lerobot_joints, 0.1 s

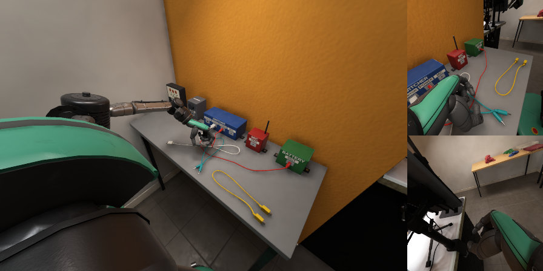R joints 38 22 -10 95 -20 -97 123, 611 -402 240, 77 -13 -63, -28 -95 -15, 10, tips 15 29 124, 15 65 125, 7 44 74, -10 40 66, -21 39 60. L joints 66 76 -85 70 141 -65 -54, 432 409 77, -30 -39 -87, -80 60 1, 11, tips 17 -29 107, 18 -65 108, 7 -44 74, -9 -40 66, -21 -39 59. Torso joints 325. Base. Head 43 38. Camera 85 60 552, 55 54 -64, 69 -73 -3
{"right_j1.pos": 37.5, "right_j2.pos": 22.5, "right_j3.pos": -10.4, "right_j4.pos": 95.3, "right_j5.pos": -20.2, "right_j6.pos": -96.9, "right_j7.pos": 122.7, "right_grip.pos": 10, "right_thumb_x.pos": 15.4, "right_thumb_y.pos": 29.3, "right_thumb_z.pos": 124.0, "right_index_x.pos": 15.5, "right_index_y.pos": 64.5, "right_index_z.pos": 125.4, "right_middle_x.pos": 6.7, "right_middle_y.pos": 43.7, "right_middle_z.pos": 74.0, "right_ring_x.pos": -9.8, "right_ring_y.pos": 40.3, "right_ring_z.pos": 65.9, "right_little_x.pos": -21.5, "right_little_y.pos": 39.0, "right_little_z.pos": 59.6, "left_j1.pos": 65.7, "left_j2.pos": 75.8, "left_j3.pos": -84.9, "left_j4.pos": 70.2, "left_j5.pos": 141.1, "left_j6.pos": -65.0, "left_j7.pos": -53.7, "left_grip.pos": 11, "left_thumb_x.pos": 17.2, "left_thumb_y.pos": -28.7, "left_thumb_z.pos": 106.5, "left_index_x.pos": 18.0, "left_index_y.pos": -65.4, "left_index_z.pos": 108.0, "left_middle_x.pos": 6.5, "left_middle_y.pos": -43.8, "left_middle_z.pos": 74.3, "left_ring_x.pos": -9.5, "left_ring_y.pos": -40.2, "left_ring_z.pos": 66.0, "left_little_x.pos": -21.2, "left_little_y.pos": -39.3, "left_little_z.pos": 59.3, "t1.pos": 325.0, "forward.pos": 0.0, "left.pos": 0.0, "turn_left.pos": 0.0, "pan.pos": 43.3, "tilt.pos": 37.6}

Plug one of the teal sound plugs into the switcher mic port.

{"right_j1.pos": 37.5, "right_j2.pos": 22.5, "right_j3.pos": -10.4, "right_j4.pos": 95.2, "right_j5.pos": -20.2, "right_j6.pos": -96.8, "right_j7.pos": 122.7, "right_grip.pos": 11, "right_thumb_x.pos": 15.5, "right_thumb_y.pos": 29.4, "right_thumb_z.pos": 124.1, "right_index_x.pos": 15.3, "right_index_y.pos": 63.9, "right_index_z.pos": 125.4, "right_middle_x.pos": 6.6, "right_middle_y.pos": 43.9, "right_middle_z.pos": 73.6, "right_ring_x.pos": -9.9, "right_ring_y.pos": 40.4, "right_ring_z.pos": 65.7, "right_little_x.pos": -21.4, "right_little_y.pos": 39.1, "right_little_z.pos": 59.5, "left_j1.pos": 65.0, "left_j2.pos": 71.7, "left_j3.pos": -84.6, "left_j4.pos": 65.4, "left_j5.pos": 139.7, "left_j6.pos": -72.0, "left_j7.pos": -60.8, "left_grip.pos": 11, "left_thumb_x.pos": 17.2, "left_thumb_y.pos": -28.6, "left_thumb_z.pos": 106.6, "left_index_x.pos": 18.7, "left_index_y.pos": -65.8, "left_index_z.pos": 108.1, "left_middle_x.pos": 6.6, "left_middle_y.pos": -43.9, "left_middle_z.pos": 73.8, "left_ring_x.pos": -9.5, "left_ring_y.pos": -40.3, "left_ring_z.pos": 66.1, "left_little_x.pos": -21.5, "left_little_y.pos": -39.6, "left_little_z.pos": 58.7, "t1.pos": 325.0, "forward.pos": 0.2, "left.pos": 0.0, "turn_left.pos": 0.0, "pan.pos": 43.3, "tilt.pos": 37.5}
